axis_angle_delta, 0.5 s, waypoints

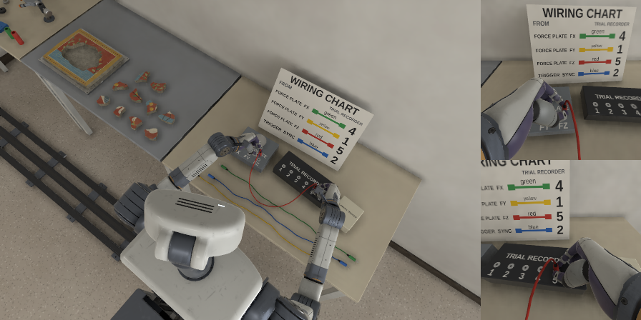R 600 -106 852, 13 59 -80, 97 -23 -1, 3, tips 15 34 124, 16 58 126, 6 45 63, -10 43 56, -22 41 51. L 569 171 892, 16 -58 -80, -96 -29 2, 0, tips 14 -35 124, 17 -57 126, 6 -44 64, -10 -41 57, -22 -41 52. Base. Camera 12 -135 2087, 36 26 -90, 61 -79 2

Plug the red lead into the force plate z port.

right position: 1.5 -0.7 7.3; rotation: -0.94 0.03 0.35 1.2; gripper: 1.1; thumb: 0.0 -0.6 0.0; index: -0.1 0.7 -0.1; middle: 0.0 -0.2 0.9; ring: 0.0 -0.2 0.6; little: 0.0 -0.2 0.5
left position: 0.0 0.0 -1.8; gripper: 0.1; thumb: 0.2 -1.0 -0.3; index: 0.1 0.9 -0.3; middle: 0.0 0.0 0.0; ring: 0.0 0.0 0.0; little: 0.1 0.1 0.1
base: 0.0 0.0 0.0
